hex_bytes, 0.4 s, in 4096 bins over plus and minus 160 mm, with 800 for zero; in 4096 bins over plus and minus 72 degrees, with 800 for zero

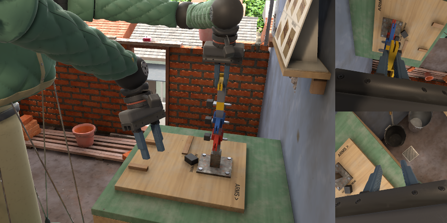R -34 411 653, 27 93 -26, -69 0 -73, 42. L 165 293 855, 4 99 15, -97 0 25, 13. Camera 652, 0 42 91, 100 -1 0

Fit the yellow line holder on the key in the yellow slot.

8008008008008008009DD81680D8A2800800800FF8
